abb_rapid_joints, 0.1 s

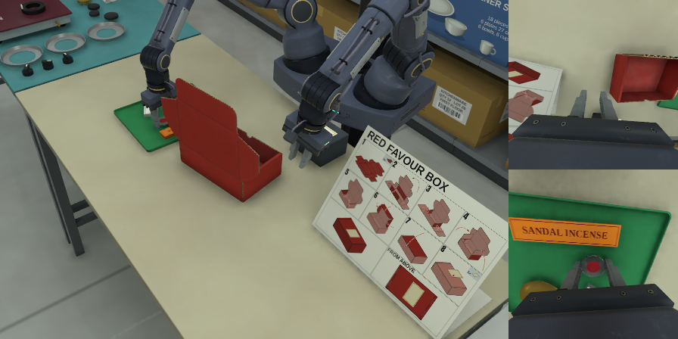R joints 33 51 19 85 -47 48 -78, 510 -364 20, 0 0 -100, 100 -1 0, 44. L joints -14 36 -18 89 3 57 -4, 515 183 182, 0 -21 -98, -1 -98 21, 24. Torso joints 589. Base. Camera 1346 783 1052, -56 -50 -67, -68 74 1
T_ROB_R: MoveAbsJ [33.0,50.8,18.9,85.0,-47.0,48.4,-77.9], vmax, fine, tool0;
T_ROB_R: g_MoveTo 44.3;
T_ROB_L: MoveAbsJ [-13.6,36.1,-18.4,88.6,3.2,56.7,-3.7], vmax, fine, tool0;
T_ROB_L: g_MoveTo 24.4;
Set_torso [588.7];
Set_base [0.0,0.0,0.0];

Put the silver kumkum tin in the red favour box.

T_ROB_R: MoveAbsJ [32.9,49.0,19.6,85.4,-46.2,49.8,-78.4], vmax, fine, tool0;
T_ROB_R: g_MoveTo 37.6;
T_ROB_L: MoveAbsJ [-13.6,36.1,-18.4,88.7,3.2,56.7,-3.7], vmax, fine, tool0;
Set_base [0.0,-0.1,0.0];
